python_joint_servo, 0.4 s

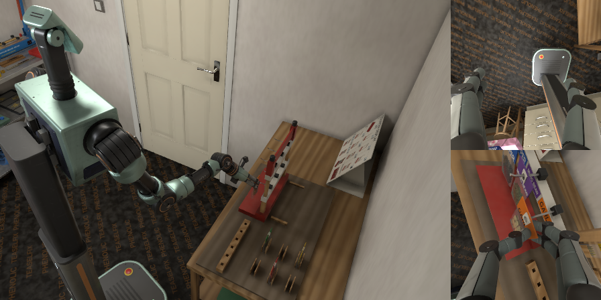R joints 17 -2 74 -26 -55 92, 644 -298 167, 58 -33 -74, -2 -92 39, 0, tips 0 0 139, 12 14 146, -12 15 146. L joints -32 4 135 1 -103 89, 243 256 185, 0 4 -100, -5 -100 -4, 126, tips 0 75 145, 12 -74 147, -12 -74 147. Torso joints 916. Base. Camera -250 -943 1329, 55 51 -66, 71 -70 5
right.servo_j([0.290, -0.037, 1.297, -0.451, -0.965, 1.600])
right.gripper.move(0.000)
right.move_thumb(0.000, 0.000, 0.139)
right.move_index(0.012, 0.014, 0.146)
right.move_middle(-0.012, 0.015, 0.146)
left.servo_j([-0.554, 0.066, 2.352, 0.013, -1.798, 1.560])
left.gripper.move(0.126)
left.move_thumb(0.000, 0.075, 0.145)
left.move_index(0.012, -0.074, 0.147)
left.move_middle(-0.012, -0.074, 0.147)
torso.move(0.916)
base.move(0.000, 0.000, 0.000)

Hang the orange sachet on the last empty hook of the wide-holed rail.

right.servo_j([0.295, -0.021, 1.287, -0.434, -0.958, 1.598])
right.move_thumb(0.000, 0.003, 0.138)
right.move_index(0.012, 0.012, 0.145)
right.move_middle(-0.012, 0.011, 0.145)
